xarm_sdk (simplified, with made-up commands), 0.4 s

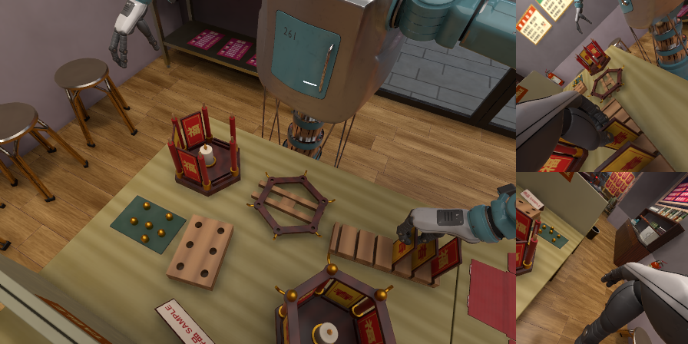R 400 -380 1035, 0 0 -100, 100 0 0, 96, tips 15 -12 123, 24 105 124, 6 106 125. L 336 474 926, 0 0 -100, -37 93 0, 3, tips 15 -35 125, 24 -54 126, 6 -53 126. Base. Camera 762 377 1500, -47 -38 -80, -66 75 3
right.set_servo_cartesian([400.0, -380.1, 1035.0, -180.0, 0.0, 90.0])
right.set_gripper_position(850)
right.move_thumb(15.1, -12.0, 123.1)
right.move_index(24.0, 105.4, 124.3)
right.move_middle(6.2, 106.3, 125.3)
left.set_servo_cartesian([336.5, 473.9, 926.1, 179.9, 0.1, -158.2])
left.set_gripper_position(28)
left.move_thumb(15.2, -35.5, 125.0)
left.move_index(23.9, -53.8, 125.7)
left.move_middle(6.3, -53.4, 126.0)
base.move(0.0, 0.0, 0.0)

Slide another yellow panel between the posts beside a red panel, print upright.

right.set_servo_cartesian([400.1, -380.1, 1035.1, -180.0, 0.0, 90.0])
right.move_index(24.1, 105.5, 124.3)
right.move_middle(6.1, 106.3, 125.3)
left.set_servo_cartesian([336.6, 471.5, 960.3, 179.9, 0.1, -158.2])
left.set_gripper_position(0)
left.move_thumb(15.2, -40.4, 123.9)
left.move_index(23.0, -51.6, 125.0)
left.move_middle(6.2, -53.7, 124.6)
